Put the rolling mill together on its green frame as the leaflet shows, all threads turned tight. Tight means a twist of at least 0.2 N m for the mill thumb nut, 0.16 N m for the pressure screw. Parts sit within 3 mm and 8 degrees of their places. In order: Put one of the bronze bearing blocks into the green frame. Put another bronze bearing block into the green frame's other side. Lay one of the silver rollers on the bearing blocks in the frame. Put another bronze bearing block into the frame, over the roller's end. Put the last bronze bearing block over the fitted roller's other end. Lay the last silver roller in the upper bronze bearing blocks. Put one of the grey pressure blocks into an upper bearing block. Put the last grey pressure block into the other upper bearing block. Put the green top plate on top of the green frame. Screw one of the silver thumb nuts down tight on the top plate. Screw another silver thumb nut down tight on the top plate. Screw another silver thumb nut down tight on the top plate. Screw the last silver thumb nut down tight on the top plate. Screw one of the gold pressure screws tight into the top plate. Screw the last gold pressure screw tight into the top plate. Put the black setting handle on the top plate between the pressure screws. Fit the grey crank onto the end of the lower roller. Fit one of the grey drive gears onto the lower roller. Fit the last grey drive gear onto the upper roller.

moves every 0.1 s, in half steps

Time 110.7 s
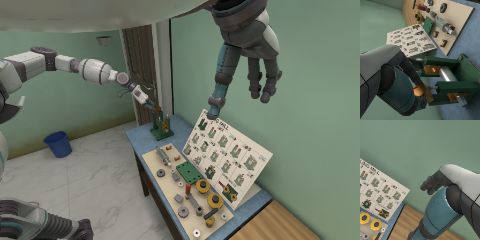C534 R529539325499600500584501555119t521486652i530630654m506630655e458487206 L455630487558575532448504585011t518464653i523421655m509445579e306553490

L497500501
hold
L499500502
hold
L500500500
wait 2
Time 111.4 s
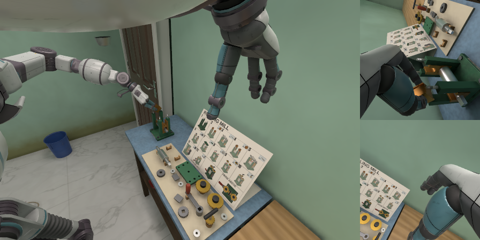C534 R529539325499600500584501555119t521486652i530630654m506630655e458487206 L455630487558575531448504585011t519464653i523421655m509445579e306553490

hold
L498502499
L498506499
L498508499
L500498500t507473491
L500498500
hold
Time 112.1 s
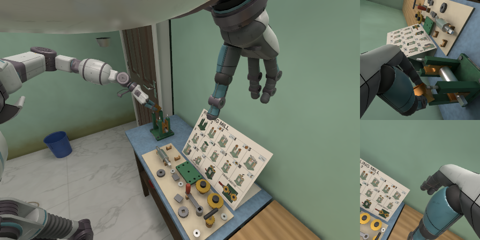C534 R529539325499600500584501555119t521486652i530630654m506630655e459487206 L455630487558575531448504585011t519464653i523421655m509445579e306553490

hold
hold
hold
L498494499
L498490499
L498490499
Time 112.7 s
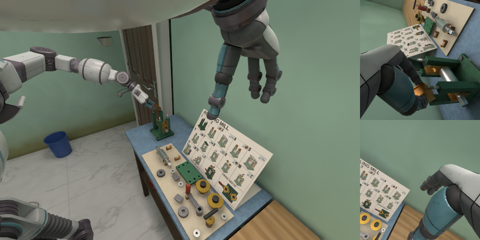C534 R529539325499600500584501555119t521486652i530630654m506630655e459487206 L454629487558575531448504585011t521464653i523421655m509445579e306553490

hold
hold
hold
hold
L500486500501500498500
L500470500t503473491
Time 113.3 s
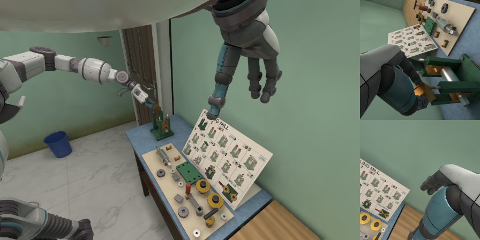C534 R529539325499600500584501555119t521486652i530630654m506630655e458487206 L455627487558575532448504585011t521464653i523421655m509445579e305553490

L500454500
L495450498
L475452482
L449462462
L425480442
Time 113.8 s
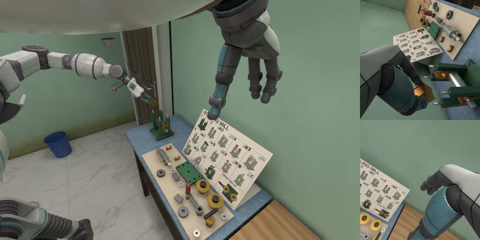C534 R529539325499600500584501555119t521486652i530630654m506630655e459487206 L448617482558575532448504585011t520464653i523421655m509445579e298550488

L415506436
L425546442
L446580458
L472606479e500510500
L491614491
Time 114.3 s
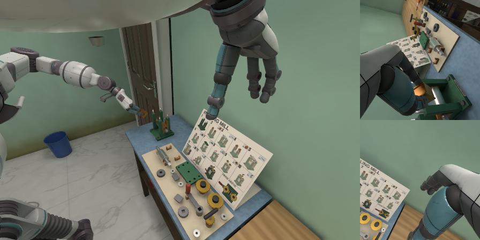C534 R529539325500600500584501555119t521486652i530630654m506630655e458487206 L434633472558575532448504585011t520464653i523421655m509445579e286552483

L501616498
L498616499
L498606499
L498590499
L498570499t503473491
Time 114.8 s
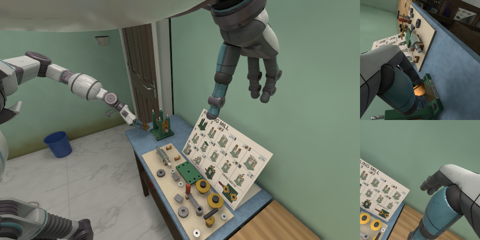C534 R529539325500600500584501555119t521486652i530630654m506630655e458487206 L434659472558575532448504585011t520464653i523421655m509445579e295559487

L498550499e516522503
L500526500e510510502
Le506504501
hold
hold
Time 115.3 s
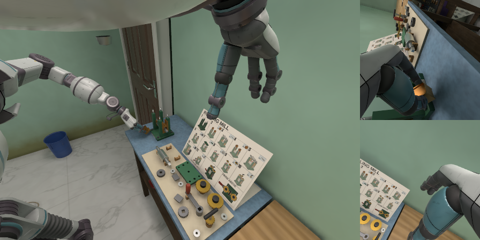C534 R529539325500600500584501555119t521486652i530630654m506630655e458487206 L434664472558575532448504585011t520464653i523421655m509445579e297562487

hold
R500500500
hold
L500500500
L498506499
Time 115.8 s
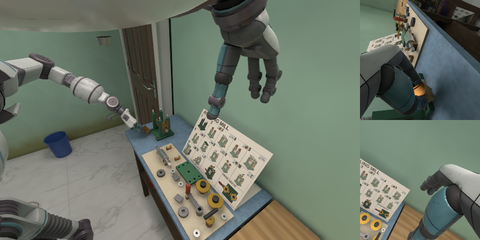C534 R529539325499600500584501555119t521486652i530630654m506630655e459487206 L434665472558575532448504585011t520464653i523421655m509445579e297563487

L498510499
L500512500
L500510500
L500510500
L498510499
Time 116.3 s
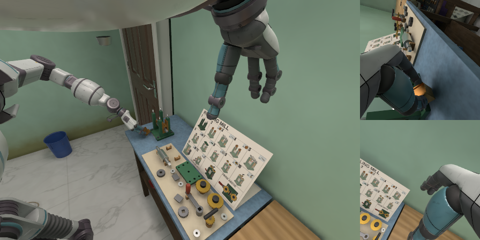C534 R529539325499600500584501555119t521486652i530630654m506630655e458487206 L434668472558575532448504585011t520464653i523421655m509445579e298564487

L500512500
L500498500
hold
hold
hold
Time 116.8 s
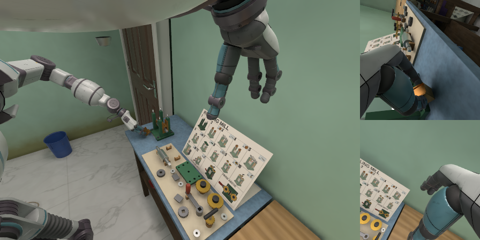C534 R529539325499600500584501555119t521486652i530630654m506630655e458487206 L435668472558575532448504585011t519464653i523421655m509445579e298565487

hold
hold
Lt503473491
L496500498
L494502495
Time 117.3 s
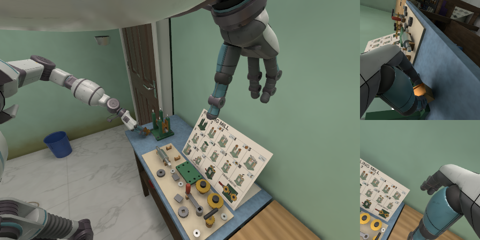C534 R529539325499600500584501555119t521486652i530630654m506630655e458487206 L434668472558575532448504585011t518464653i523421655m509445579e298565487

L490504493
L490504493
L490506493
L492506494
L492506494
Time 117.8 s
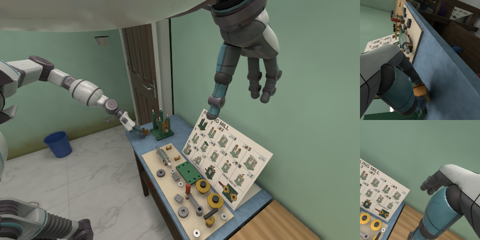C534 R529539325499600500584501555119t521486652i530630654m506630655e458487206 L432669470558575532448504585010t517463652i523421655m509445579e296565486

L492508494
L492510494
L492510494
L494510495
L495510496
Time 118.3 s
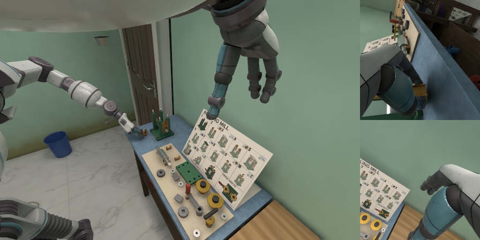C534 R529539325499600500584501555119t521486652i530630654m506630655e459487206 L430671469558575532448504585010t517463652i523421655m509445579e295566486

L497510497t507473491
L497510497
L495512498
L496510498
L498508499
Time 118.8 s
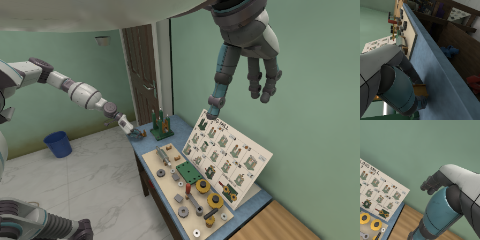C534 R529539325499600500584501555119t521486652i530630654m506630655e458487206 L429674468558575532448504585011t518464653i523421655m509445579e294568485

hold
L500502500
hold
hold
L500498500
hold
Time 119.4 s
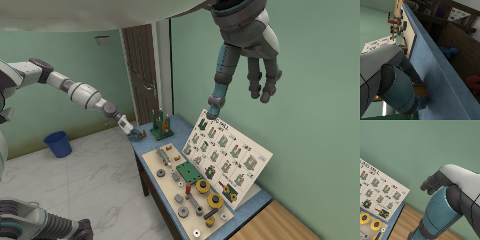C534 R529539325499600500584501555119t521486652i530630654m506630655e459487206 L429674468558575532448504585011t519464653i523421655m509445579e294568485

L500500500
hold
hold
hold
Lt503482495i503517495
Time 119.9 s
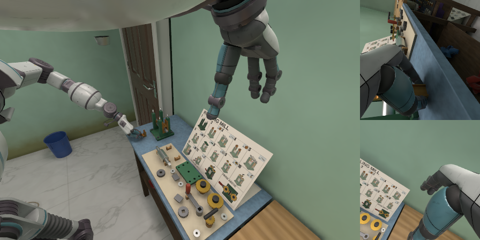C534 R529539325499600500584501555119t521486652i530630654m506630655e458487206 L429674468558575532448504585011t519464653i523421655m509445579e294568485

Lt501496499i501504499
Lt500501500i500499500
hold
Lt500501500
Li500499500
Lt500503500i499497500
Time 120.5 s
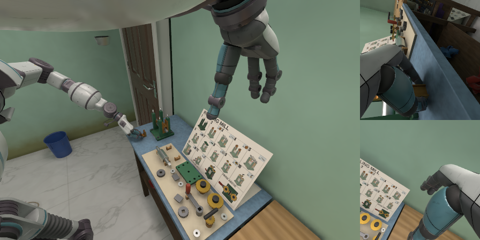C534 R529539325499600500584501555119t521486652i530630654m506630655e458487206 L429674468558575532448504585015t519467653i523418655m509445579e294568485

Lt501507500i499492499m500501505
Lt502509500i499491499m500502509
Lt502505500i499494500m500502509
Lm500500508
Lm500499505
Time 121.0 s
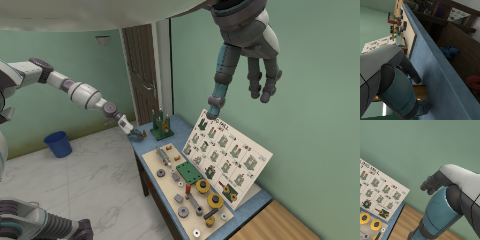C534 R529539325499600500584501555119t521486652i530630654m506630655e458487206 L429674468558575532448504585026t520474653i522409655m509447590e294568485

Lt501500500i500501500
L502494501499500502500m499499502
L502490501495502506500
L505486502492502514500m500500501
L505492504488502523500e531478514
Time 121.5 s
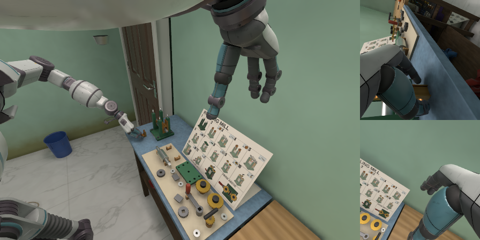C534 R529539325500600499584501555119t521486652i530630654m506630655e458487206 L429672468554579529449504586026t521474653i522410655m508446593e296566486

L508490506486502531500e539480515
L507492508484502537500e545484516
L509488509483502538500e552486517
L507490508481502538500e559490515
L508492506481502538500
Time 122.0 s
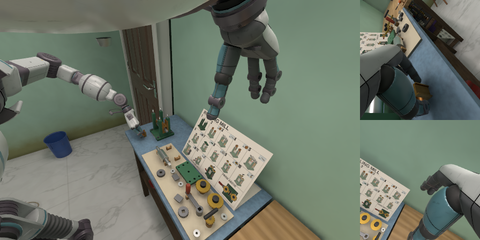C534 R529539325499600499584501555119t521486652i530630654m506630655e459487206 L430670469529595515449502586026t521474653i522410655m509446593e307562490

L510490507481502538500
L511494505483502538500
L510494507484502535500
L509494504489500526500
L505496502492500518500
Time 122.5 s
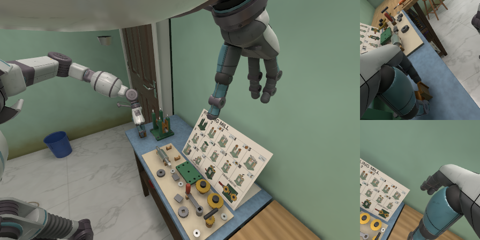C534 R529539325499600499584501555119t521486652i530630654m506630655e458487206 L431669469503600501450500587026t521474653i522410655m509446593e322561492

hold
hold
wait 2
L500500500
hold
hold
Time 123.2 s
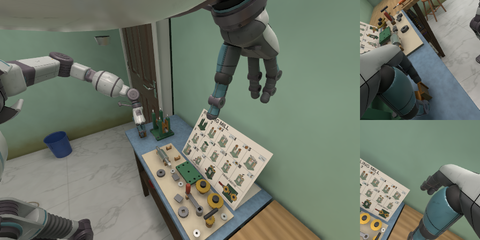C534 R529539325499600500584501555119t521486652i530630654m506630655e458487206 L431669469500600500450500587026t521474653i522410655m509446593e324562493

Lt500497501i501504500
L499498497t500496500i501506500
Lt500496500
Lt500495500i500506500
Li500505500
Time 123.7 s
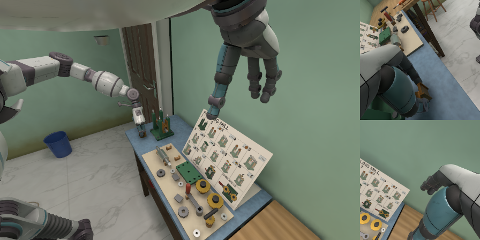C534 R529539325499600500584501555119t521486652i530630654m506630655e458487206 L431668469500600501450500587017t522469653i523417655m509446593e324561493

Lt500496500i501505500
Lt500496500i500501500
Lt500496500
Lt500496499i500506499
Lt501487496i503517495m500500497
Lt502477493i504526491m500501496
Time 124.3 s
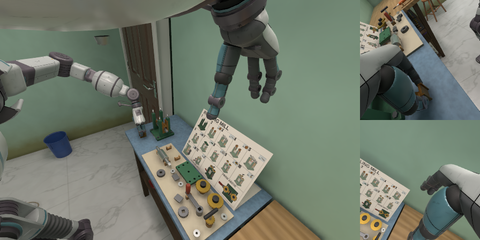C534 R529539325499600500584501555119t521486652i530630654m506630655e458487206 L431668469500600500450500587012t522465653i523421655m509446592e324561493

L501496498t503473491i505528490
L500480500m500500496
L500460500t503473491m500500496
L500438500m500500496e484472502
L500424500m500500496e482466501
